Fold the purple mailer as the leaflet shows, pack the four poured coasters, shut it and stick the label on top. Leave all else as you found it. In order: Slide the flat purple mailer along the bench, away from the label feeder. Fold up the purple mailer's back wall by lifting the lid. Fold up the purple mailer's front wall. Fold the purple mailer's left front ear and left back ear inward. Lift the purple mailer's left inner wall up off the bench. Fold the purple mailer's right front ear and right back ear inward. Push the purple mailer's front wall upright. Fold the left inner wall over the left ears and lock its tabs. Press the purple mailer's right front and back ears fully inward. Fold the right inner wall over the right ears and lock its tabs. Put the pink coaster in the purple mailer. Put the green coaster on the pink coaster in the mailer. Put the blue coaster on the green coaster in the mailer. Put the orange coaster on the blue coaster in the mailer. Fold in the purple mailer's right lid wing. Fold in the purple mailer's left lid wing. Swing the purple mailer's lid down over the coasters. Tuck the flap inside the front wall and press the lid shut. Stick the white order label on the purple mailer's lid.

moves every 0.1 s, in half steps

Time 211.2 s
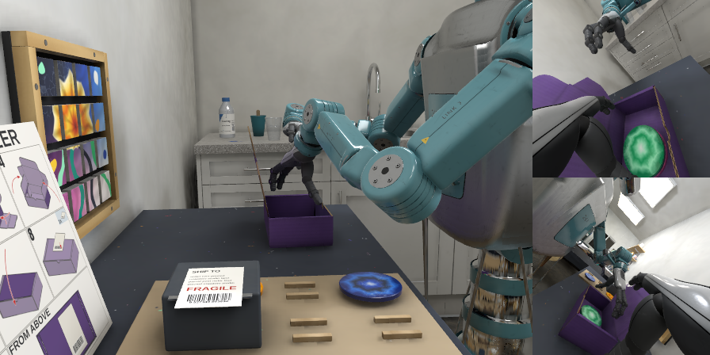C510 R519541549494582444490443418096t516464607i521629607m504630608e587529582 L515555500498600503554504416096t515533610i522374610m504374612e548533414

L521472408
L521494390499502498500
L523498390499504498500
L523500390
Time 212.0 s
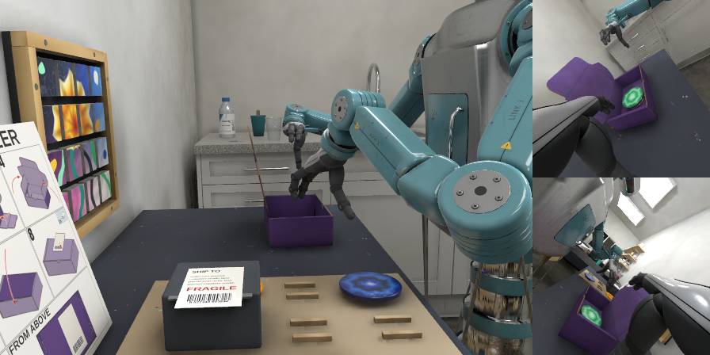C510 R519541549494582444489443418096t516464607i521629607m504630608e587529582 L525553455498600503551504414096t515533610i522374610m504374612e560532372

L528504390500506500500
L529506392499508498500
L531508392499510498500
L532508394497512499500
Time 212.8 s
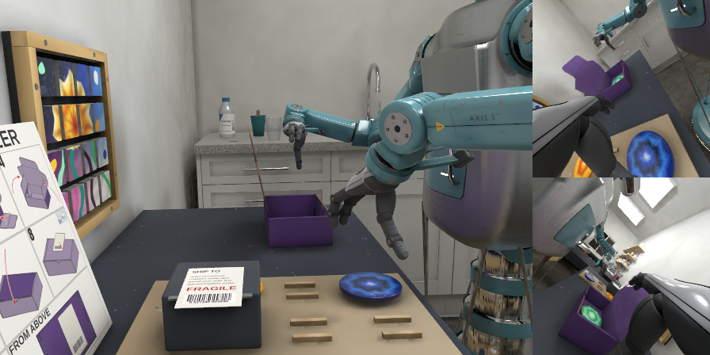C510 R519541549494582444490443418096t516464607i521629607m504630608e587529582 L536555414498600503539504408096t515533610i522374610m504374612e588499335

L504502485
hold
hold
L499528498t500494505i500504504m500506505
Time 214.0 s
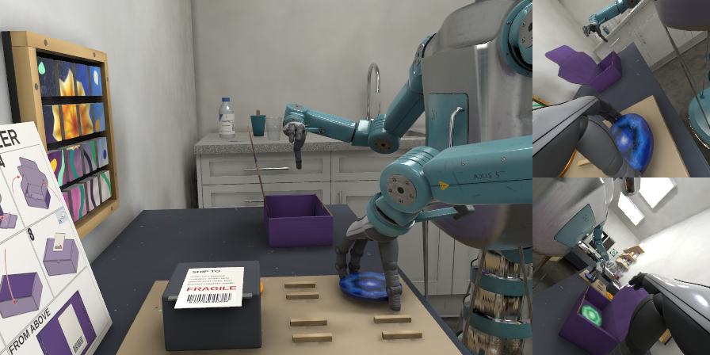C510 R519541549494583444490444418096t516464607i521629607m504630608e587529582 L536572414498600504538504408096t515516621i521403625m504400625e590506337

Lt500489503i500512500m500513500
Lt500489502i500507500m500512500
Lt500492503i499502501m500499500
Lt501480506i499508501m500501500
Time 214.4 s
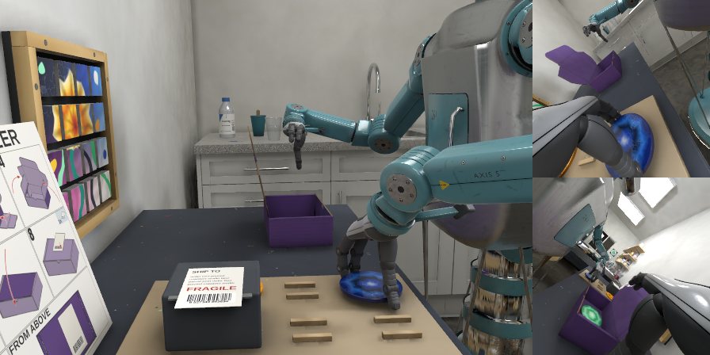C510 R519541549494583444490444418096t516464607i521629607m504630608e587529582 L536572413498600504538504408095t515515621i521404625m504405625e590506337

Lt501471507i499517501m500506500
Lt501470506i499520501m500509500
hold
hold
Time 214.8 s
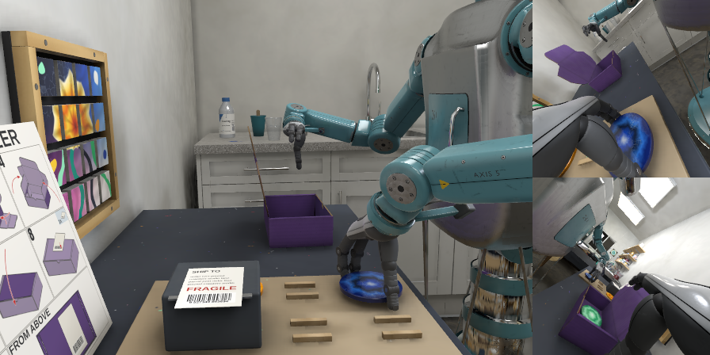C510 R519541549494583444490443418096t516464607i521629607m504630608e587529582 L536572413499600503538503408091t515511623i521405625m504405625e590506337

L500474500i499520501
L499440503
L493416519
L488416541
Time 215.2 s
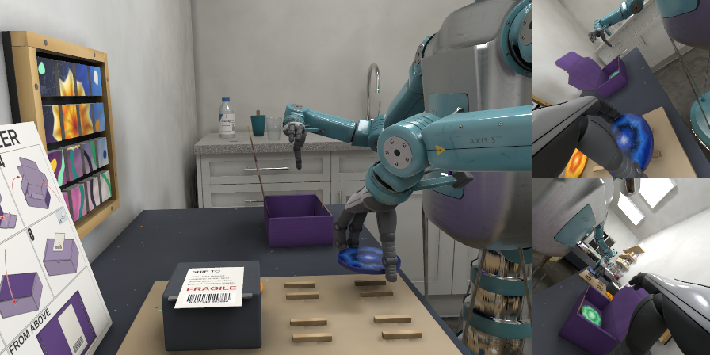C510 R519541549494583444490444418096t516464607i521629607m504630608e587529582 L536560416499600503538503408091t515511623i521404625m504405625e589502336

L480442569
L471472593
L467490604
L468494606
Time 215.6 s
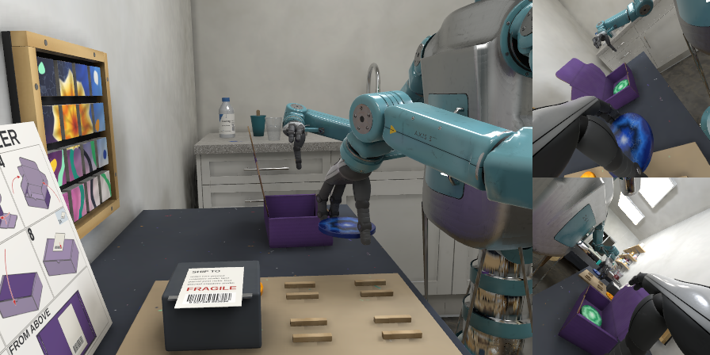C510 R519541549494583444490444418096t516464607i521629607m504630608e587529582 L530554435499600503538503408091t515511624i521404625m504405625e576519348

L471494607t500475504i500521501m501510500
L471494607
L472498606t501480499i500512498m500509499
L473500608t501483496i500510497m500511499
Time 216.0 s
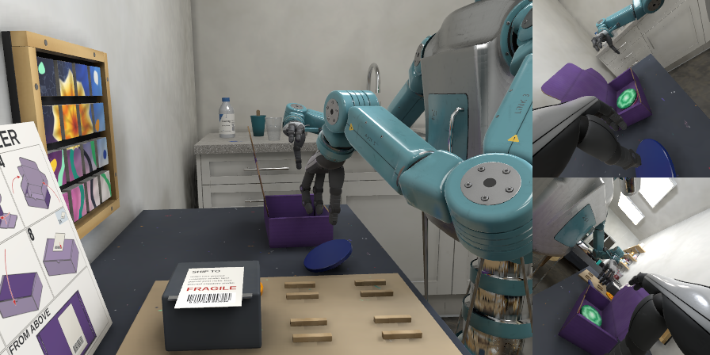C510 R519541549494583444490444418096t516464607i521629607m504630608e587529582 L524553457499600503538503408043t516481627i521428625m504418625e560530369

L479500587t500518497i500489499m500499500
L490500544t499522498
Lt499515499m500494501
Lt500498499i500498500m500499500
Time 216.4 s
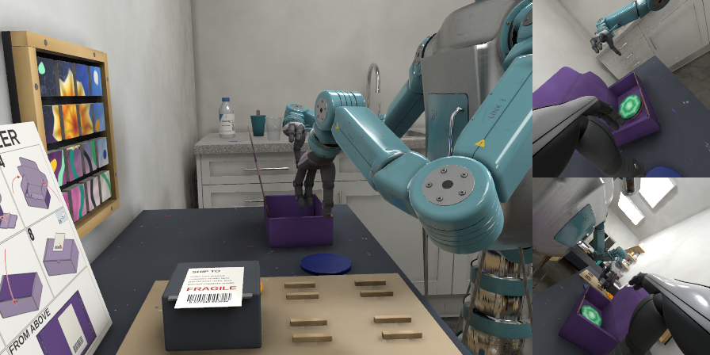C510 R519541549494583444490444418096t516464607i521629607m504630608e587529582 L522553466499600503538503408065t515496625i521416625m504415625e554532380

L500500500500500500500t501484500i500508500m500505500
Lt500497500i500499500m499500500
Lt499500500i500498500m500499500
L500500496500494500500t499507499i500493500m500495500
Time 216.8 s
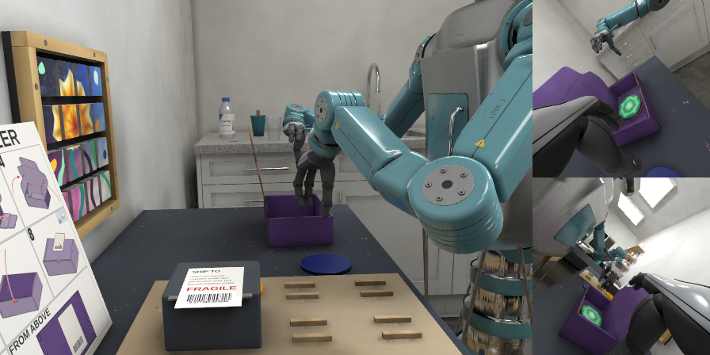C510 R519541549494583444490444418096t516464607i521629607m504630608e587529582 L522553466499600503539503408058t515489625i521417625m504416625e554532380

L504500485500480500500t500510500i500491500m500491500
L506502475500468500500t500514500i500486500m500487500
L506502471500462500500t500516499i500485500m500484500
L504502471500460500500t500517497i500483498m500483499
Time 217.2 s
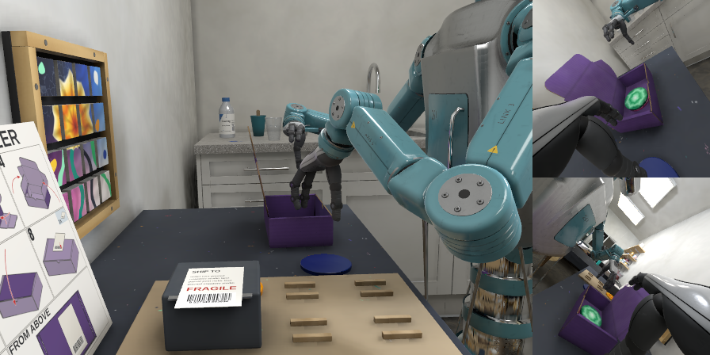C510 R519541549494582444490443418096t516464607i521629607m504630608e587529582 L523554461498600503559503419091t515506624i521400625m504400625e558534377

L504502471500460500500t500517494i500484494m500483495
L507502472500462500500t500516493i500483491m500483492
L507502472500462500500t501517490i500483488m500483489
L505504473498460501500t499514491i500487490m500487491
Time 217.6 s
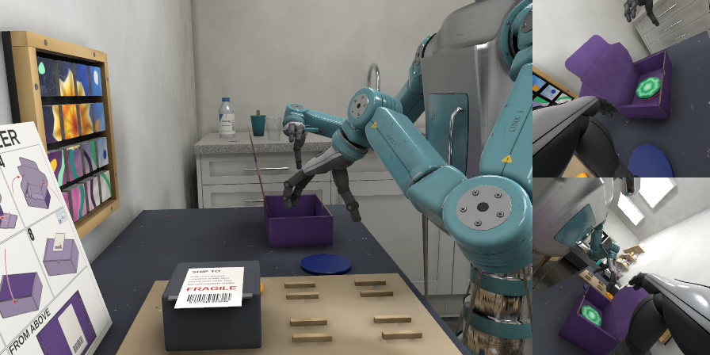C510 R519541549494582444490443418096t516464607i521629607m504630608e587529582 L524554455498600502580503439096t516527615i521379614m504379616e563537376

L504506476498460501500t499508493
L504510480500462500500t500504496
L503514483500462500500
L502518486500462500500
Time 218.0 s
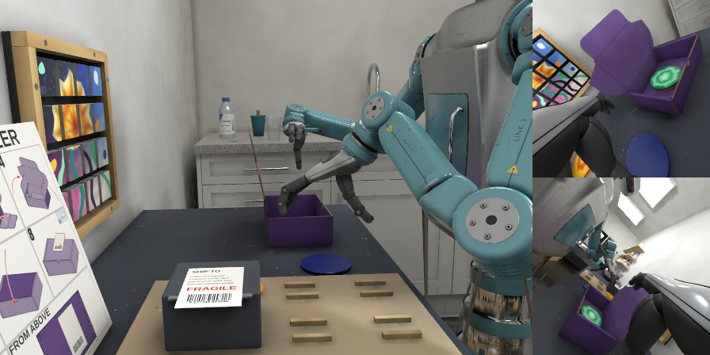C510 R519541549494583444490444418096t516464607i521629607m504630608e587529582 L524556451497600502593503465096t515533610i521374610m504374612e568541378

L501520488498462501500
L502522490498462501500
L502522490500462500500
L500518491500468500500
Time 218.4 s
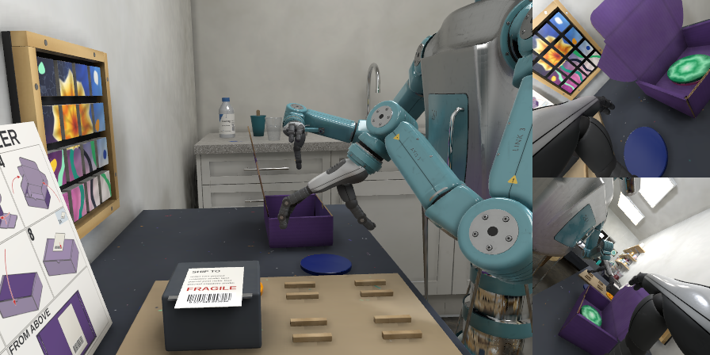C510 R519541549494583444490444418096t516464607i521629607m504630608e587529582 L525561449497600501600503492096t515533610i521374610m504374612e572545383

L500510496
hold
L500500500500500500500
hold
L500508500t500495504i500503503m500505504
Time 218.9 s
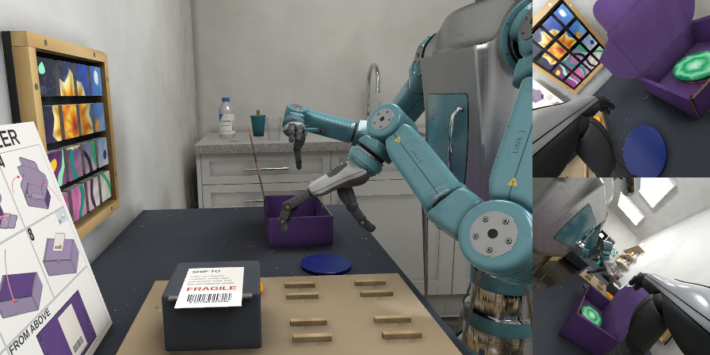C510 R519541549494583444490444418096t516464607i521629607m504630608e587529582 L525562448497600500600503496096t515533610i521374610m504374612e573546385

L500530500t500490507i500509507m500511508
L500548500t500488508i500512509m500512509
L500554500i500512508m500513508e519502484
L500550500t500495503i500512507m500513506e514500487
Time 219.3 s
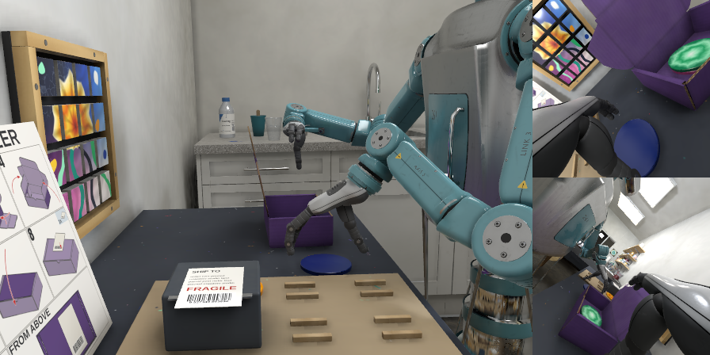C510 R519541549494583444490444418096t516464607i521629607m504630608e587529582 L525571448497600500600503496096t515521618i521387620m504388623e577547383

L500540500t500497502i500512506m500513504
L500526500t500497502i500511504m500511502
Lt500494503i500510502m500510500
Lt500492504i500509501m500512500
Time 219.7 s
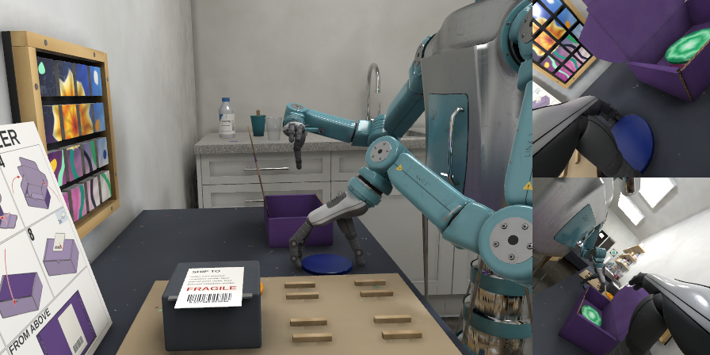C510 R519541549494583444490444418096t516464607i521629607m504630608e587529582 L524575448496600500600504496096t515516621i521401625m504402625e579547381

Lt500489503i500511500m500513500
Lt500488502i500512500m500512500
L500504500t500497501i500501500m500501500
Lt500487503i500506501m500503500
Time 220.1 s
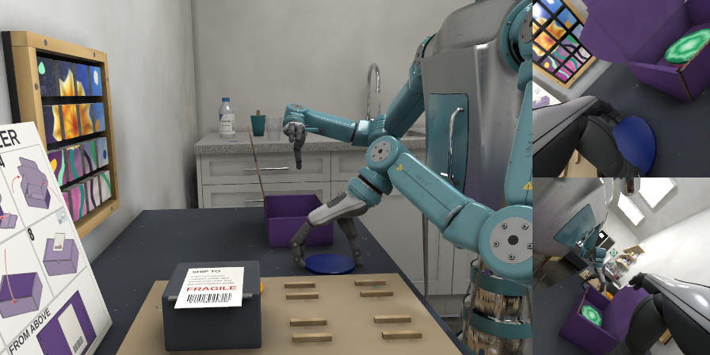C510 R519541549494583444490444418096t516464607i521629607m504630608e587529582 L525575448496600500600504496091t515513622i521406625m504407625e579547381

Lt500476504i500513501m500507500
Lt500471504i499516501m500509500
Lt501470504i499519500m501514499
Lt501468505i499521500
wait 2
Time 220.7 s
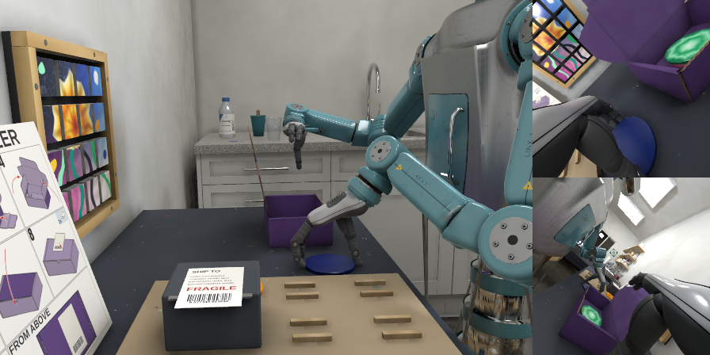C510 R519541549494583444490444418096t516464607i521629607m504630608e587529582 L525575448497600500600503496089t515512623i521408626m504408625e578547382

hold
R501494488494504492500t499504504i500496504m500496504 L502486499
R501490475486508484500t499510508i500490508m500490508 L502464499
R503486470483508482500t500508506i500498501m500499500 L498444501506498499500
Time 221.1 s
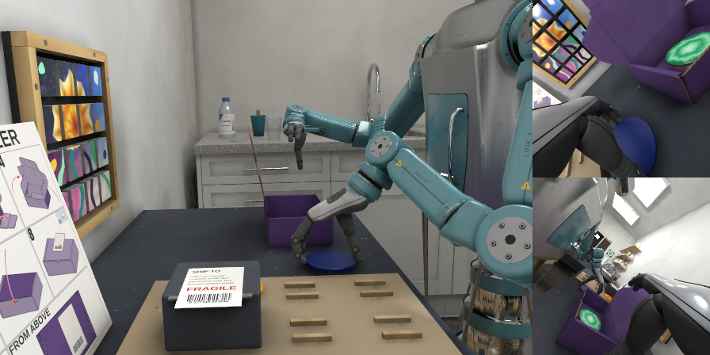C510 R519540547497580440484441421096t515468610i521625611m504626612e588531581 L525572448497600500600503496089t515512623i521408626m504408625e578547382

R503486470483508482500t500513507i500492504m500495501 L497438504514496498500
R503486468483510482500t500499500i500497503m500496503 L497450504523494493500
R504488467483510482500t500498499i500498502m500497503 L496466506531492490500
R505488469483510482500t500497498i500499502m500498503 L496476506534490488500
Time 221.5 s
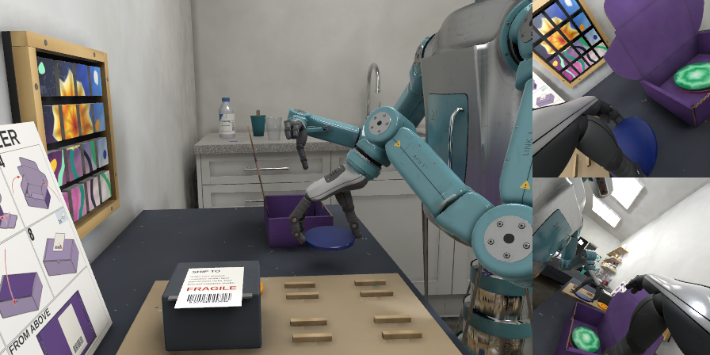C510 R520536540503572431471434431096t515473614i521620615m504621615e590534578 L524562450501599516600499500089t515512623i521408626m504408625e577547383

R503488470482510480500t500501501i500498502m500498503 L496480506535490490500e518500487
R503486468480510481500 L498482505535490490500
R504488467481508483500t500501501 L497484504535490490500
R504488467483508482500t500501500m500499500 L498484505534490488500
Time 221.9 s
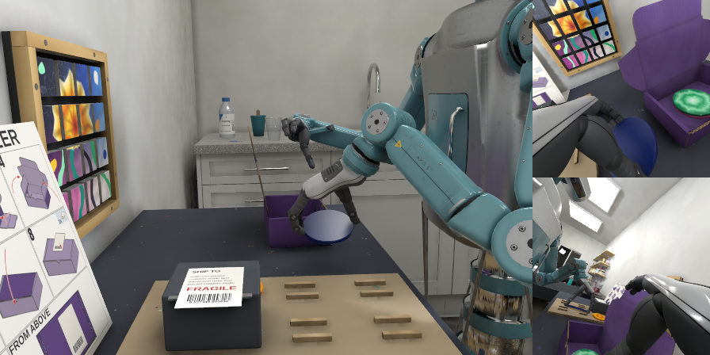C510 R521533532507561421457431442096t515474615i521619616m504620618e593537575 L524558452507591541599490506089t515512623i521408626m504408625e581547380

R503488470483510482500t500508503i500492503m500495501 L496484506532490489500
R503488470483510482500t500501500i500499500m500499500 L496484506533490491500
R505488469483510482500t500499500i500502499m500501500 L498486505535490490500
R506488466483510482500 L498484505535490490500
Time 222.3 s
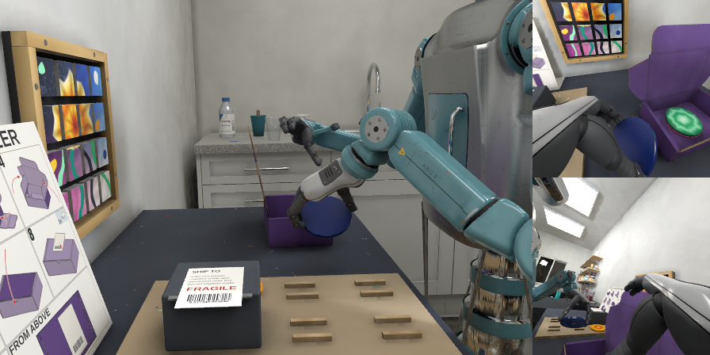C510 R522530525509549414444431455096t515477616i521616617m504618618e597540572 L524554454510577563598480509089t515512623i521408626m504408625e587548380

R504488467482510480500 L497484508535490490500
R504488465482508480500 L498486510535492490500
R505490464483508482500 L500486509534492488500
R505492460483510482500 L499486507534490488500
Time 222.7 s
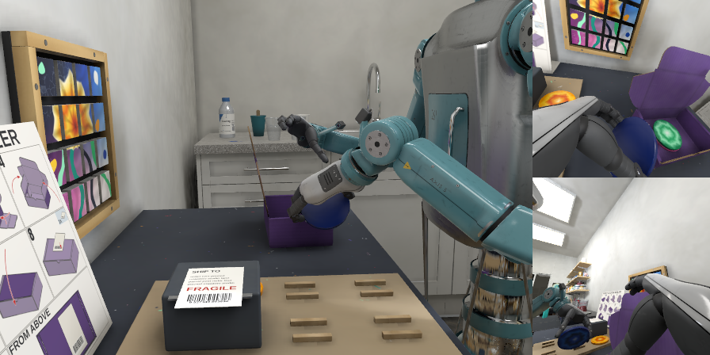C510 R523527518509536407432435467096t515476616i521619616m504619618e602543568 L523550456511558581595470509089t515512623i521408626m504408625e593550381

R506492455483510482500 L499486507535490490500
R504494447481510483500 L499486507535490490500
R504500438483510482500e526516470 L500486509534490488500
R504508429486508484500e520516468 L498486510532490489500
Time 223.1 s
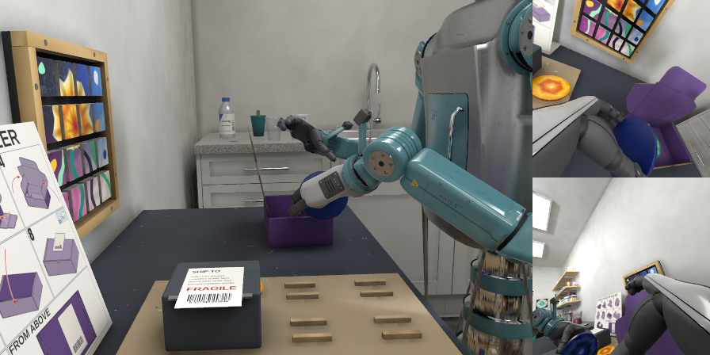C510 R524526507506523403421442481096t515476616i521619616m504619618e607547562 L523546459508535593591460507089t515512623i521408626m504408625e600551383

R502514424490506489500e513516463 L498486510533490491500
R499520423493504494500e505516458 L500486509535490490500
R500524425 L501488511535492490500
R499528428 L501488511534492488500
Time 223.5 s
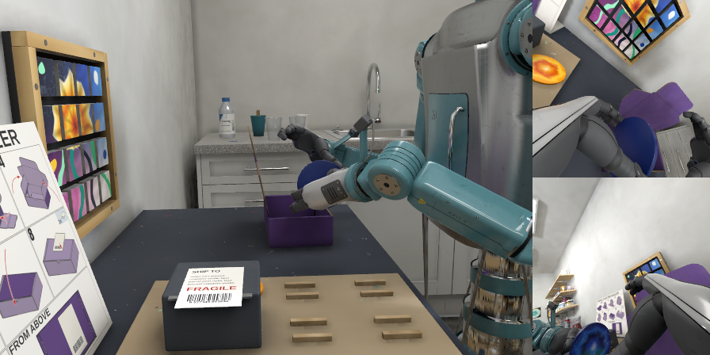C510 R524529490505517402418445487096t515476616i521619616m504619618e609550553 L523542461503510599588452502089t515512623i521408626m504408625e606552387

R498528430 L499486512534490488500
R497522442 L501486511534490488500
R498516454 L500488509532490492500
R500510476 L498494505520494495500
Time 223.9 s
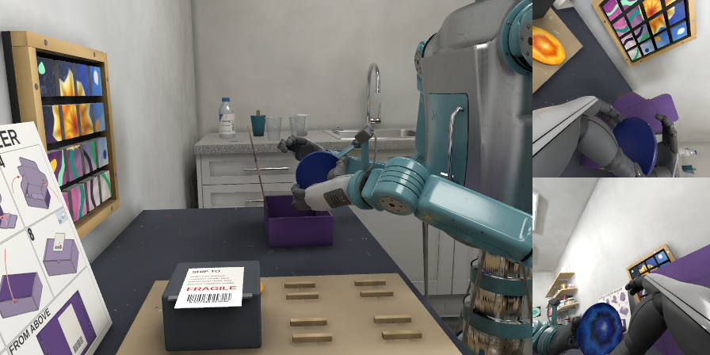C510 R523534478505517402418445487096t515475616i521619616m504619618e608553546 L522538463496486599584446495089t515512623i521408626m504408625e612553393

Lt501469504
R500500500
hold
R501500497
R500504482
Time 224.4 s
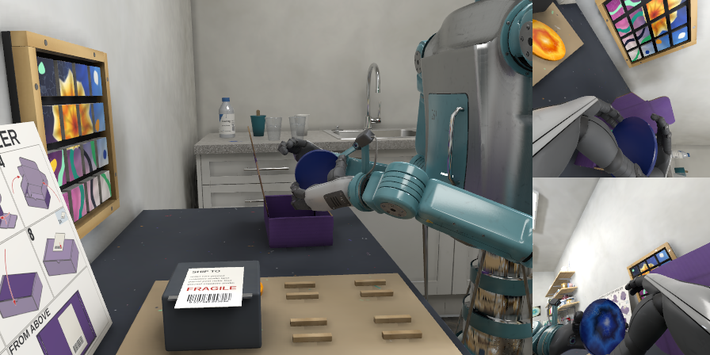C510 R523535476505517402418445486096t515475616i521619616m504619618e608553545 L522538463495483598583445494089t515512623i521408626m504408625e612553394

R500506467497504499500
R500506462e501504484
R503506463498504501500e496502497
R501506469e495500498
